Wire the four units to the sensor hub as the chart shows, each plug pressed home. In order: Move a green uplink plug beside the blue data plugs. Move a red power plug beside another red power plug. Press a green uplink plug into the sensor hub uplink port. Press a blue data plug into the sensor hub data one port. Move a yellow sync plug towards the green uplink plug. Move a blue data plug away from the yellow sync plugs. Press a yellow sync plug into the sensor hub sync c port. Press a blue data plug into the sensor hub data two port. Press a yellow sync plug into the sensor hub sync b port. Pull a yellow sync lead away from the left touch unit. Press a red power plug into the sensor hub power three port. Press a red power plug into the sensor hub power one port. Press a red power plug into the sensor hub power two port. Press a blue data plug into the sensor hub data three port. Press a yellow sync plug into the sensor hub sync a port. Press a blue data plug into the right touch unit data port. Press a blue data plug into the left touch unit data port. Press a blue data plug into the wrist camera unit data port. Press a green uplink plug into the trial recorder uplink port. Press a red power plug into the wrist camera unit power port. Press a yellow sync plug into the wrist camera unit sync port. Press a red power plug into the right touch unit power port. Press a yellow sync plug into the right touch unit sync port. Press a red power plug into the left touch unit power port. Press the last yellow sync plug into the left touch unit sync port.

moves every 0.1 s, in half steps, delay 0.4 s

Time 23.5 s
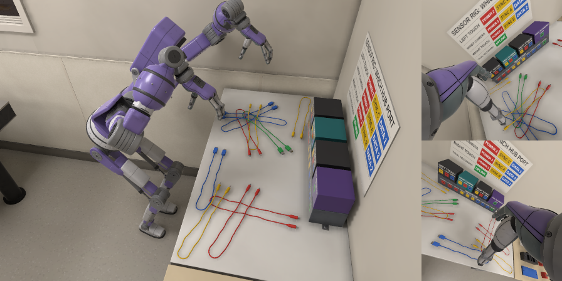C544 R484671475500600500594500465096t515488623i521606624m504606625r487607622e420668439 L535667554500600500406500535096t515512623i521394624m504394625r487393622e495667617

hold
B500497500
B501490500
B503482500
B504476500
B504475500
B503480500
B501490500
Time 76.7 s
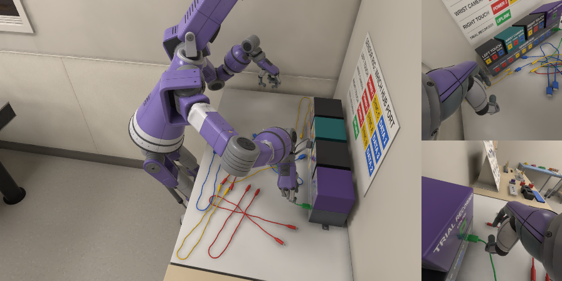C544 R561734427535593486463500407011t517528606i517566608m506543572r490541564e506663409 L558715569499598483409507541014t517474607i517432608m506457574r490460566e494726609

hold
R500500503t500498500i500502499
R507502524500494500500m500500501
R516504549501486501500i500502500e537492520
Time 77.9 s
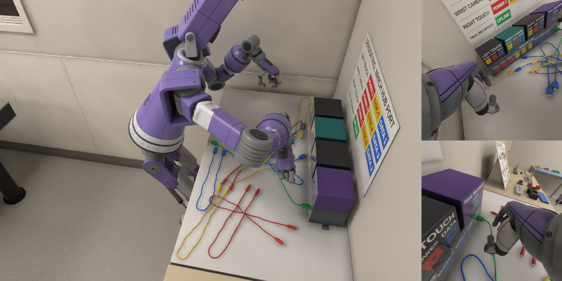C544 R566734450535593492479499402014t517527606i517568608m506543574r490540566e522663420 L558715569499599483409507541014t517474607i517432608m506457574r490460566e494727609

R533526600501480501500e543500588
R523540576501482501500
R514542545501488501500
R506536520501492501500
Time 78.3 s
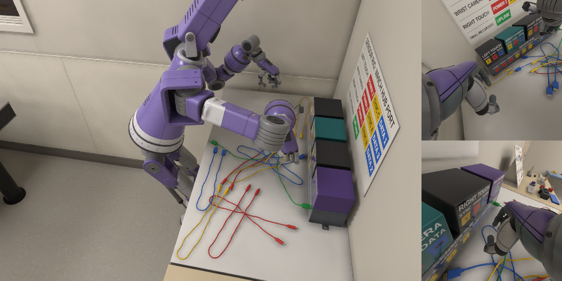C544 R576736479534594499498499400014t517527606i517568608m506543575r490540566e540663444 L558715569499599483409507541014t517474607i517432608m506457574r490460566e494726609

R501522504
R500508500501498499500
hold
hold
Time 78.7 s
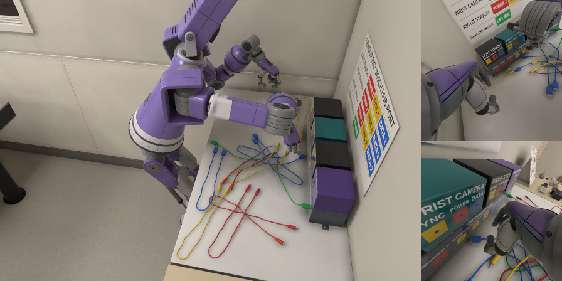C544 R580744493532595502508500400014t517527606i517568608m506543575r490540566e544668454 L558715569499598483409507541014t517474607i517432608m506457574r490460566e494726609

R508506500
R516514501500498500500
R523524503500494500500
R525532503500494500500
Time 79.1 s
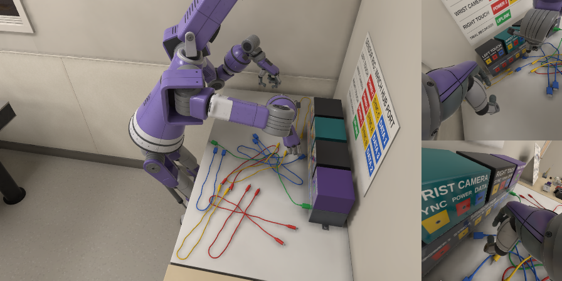C544 R580746493533594503510500400014t517527606i517568608m506543575r490540566e544668454 L558715569499598483409507541014t517474607i517432608m506457574r490460566e494726609

R523536503500496500500
R517538500500496500500
R510534501
R504526501
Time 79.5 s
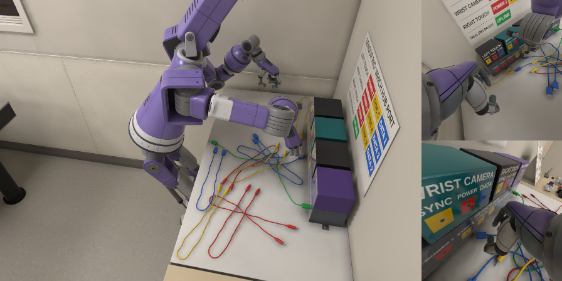C544 R583749494532594504512500401014t517527606i517568608m506543575r490540566e544671456 L558715569499598483409507541014t517474607i517432608m506457574r490460566e494726609

R501516501
R500510500
hold
hold
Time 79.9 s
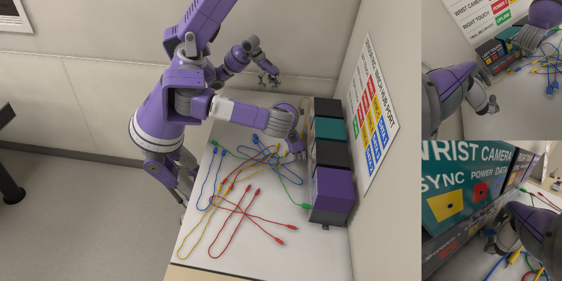C544 R587757494532595505514500401014t517527606i517568608m506543575r490540566e544675458 L558715569499598483409507541014t517474607i517432608m506457574r490460566e494726609

hold
R500500497t500505500i500495500
R501500496
Ri500495500
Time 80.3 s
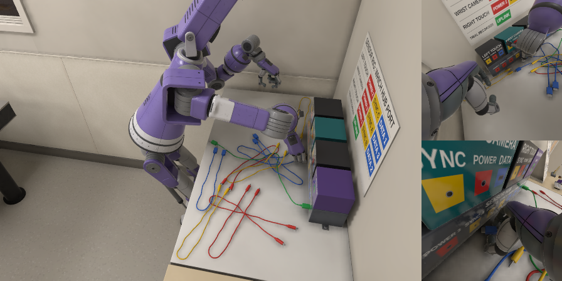C544 R587759494532595505514500401014t517527606i517568608m506543575r490540566e544676459 L558715569499598483409507541014t517474607i517432608m506457574r490460566e494726609

Ri500495500
Ri501495500
R499500499t501505497i502492496m500500498r500500499
R490498501t502514492i503485490m500500497r500500497
R480492503t502522487i504480485m500500497
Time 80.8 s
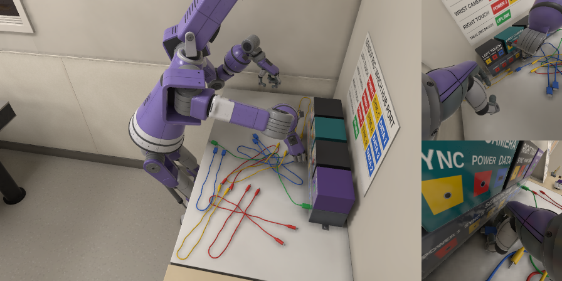C544 R587759493532595505514500401007t517531606i518563608m506543574r490540566e544675458 L558715569499598483409507541014t517474607i517432608m506457574r490460566e494726609

R463478509t502521488i504481487m500500497r500500497
R451460510t502523486i505479486m500500497r500500497
R448432504499504499500t502523486m500500497
R455410492499508499500m500500497r500500497
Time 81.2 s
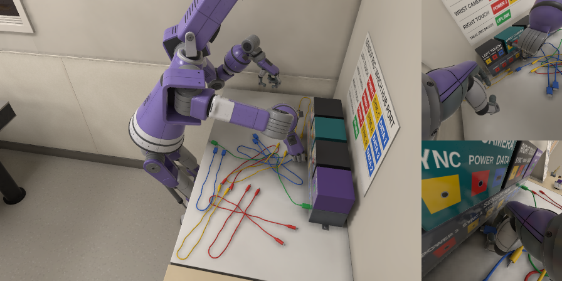C544 R586758494532594505514500401005t519532606i518560607m506543572r490540564e544675458 L558715569499598483409507541014t517474607i517432608m506457574r490460566e494726609

R465416462500518497500i505478485m500500497r500500497e490448459
R473434431500526497500e483440449
R472464404499532496500m500500497r500501497e473456436
R474494395500534494500e466482429
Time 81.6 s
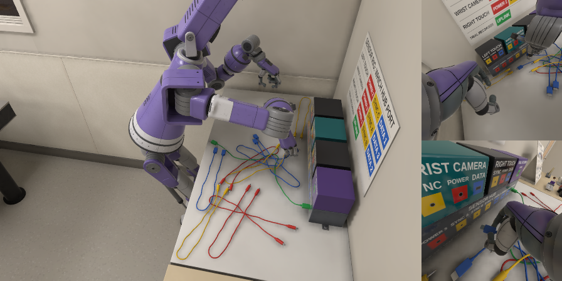C544 R575745494534594504512500401004t519533606i518560608m506543568r490540561e544669453 L558715569499598483409507541014t517474607i517432608m506457574r490460566e494726609

R493532405500530494500t500521486i505479486m500500497
R515556425499524496500t499517489i504483489m500501498r500501498
R528564449499516499500t498513493i503487493m500501498
R530558473499508499500r500501499
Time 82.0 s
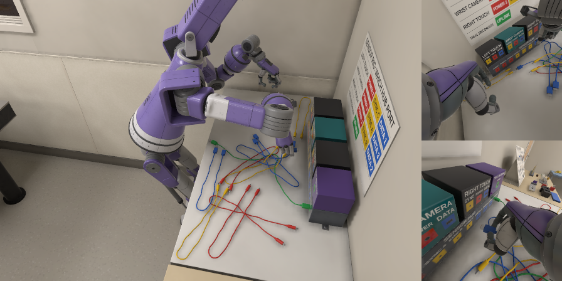C544 R569736477537593497491500400004t520533607i518560608m507543565r490541557e538660441 L558715569499598483409507541014t517474607i517432608m506457574r490460566e494726609

R524540490500504500500t499515491i503484491m500501499r499502500e503530508
R514526497t500517490i501482489
R507512499t501518489i501481488
hold
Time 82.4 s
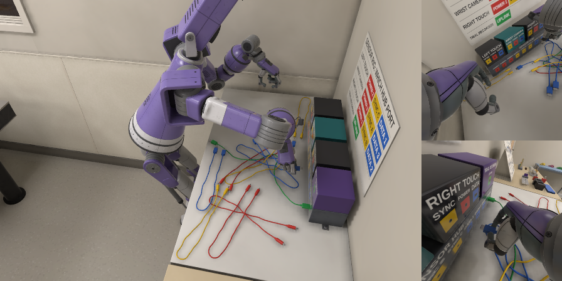C544 R573747465538592492479500402004t519533607i520560608m507544563r490542555e536665437 L558715569499598483409507541014t517474607i517432608m506457574r490460566e494727609

hold
hold
hold
hold
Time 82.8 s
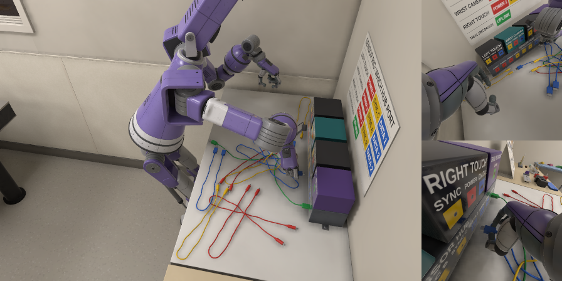C544 R576752464538592492478500402005t518533606i519560609m506545562r489544556e536669438 L558715569499598483409507541014t517474607i517432608m506457574r490460566e494726609

hold
R506500497497504503500
R511502497497510506500
R516502499497512508500
R514500500497512508500
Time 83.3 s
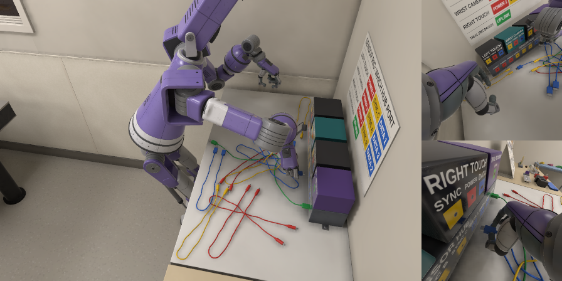C544 R576751464538592492478500402005t518533606i519560608m506545562r489544556e536669438 L558715569499598483409507541014t517474607i517432608m506457574r490460566e494726609

R510500499
R507500499
R508500497
R511498497
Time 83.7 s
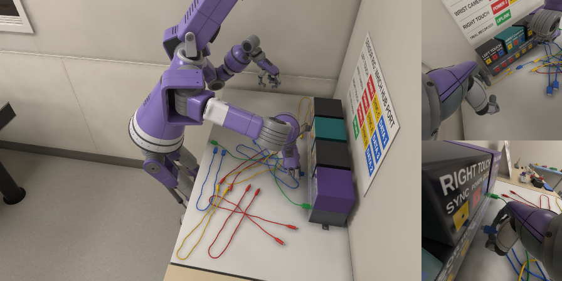C544 R578752464533593488472497404004t518533606i519560608m506545562r489544556e538670441 L558715569499598483409507541014t517474607i517432608m506457574r490460566e494726609

R511498497500504500500
R508498497500506500500t502519488i503481487m500500501
R507500499500506500500t503520487i504480486
Rt503522485i504478484
